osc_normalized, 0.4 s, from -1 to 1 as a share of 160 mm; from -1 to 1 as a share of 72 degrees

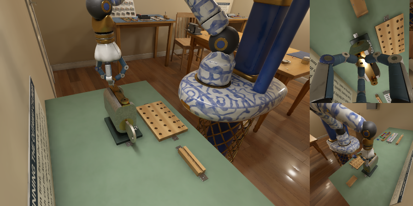R 483 -99 190, -8 4 -100, -59 80 8, 20, tips 0 -18 132, 16 8 132, -16 9 132. Base. Camera 650 477 514, -43 -69 -58, -87 49 7

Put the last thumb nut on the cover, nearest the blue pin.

[0.003, 0.005, -0.052, 0.000, 0.000, 0.000, 0.92, 0.000, 0.000, 0.000, 0.000, 0.000, 0.000, 0.000, 0.000, 0.000, 0.000, 0.000, 0.000]
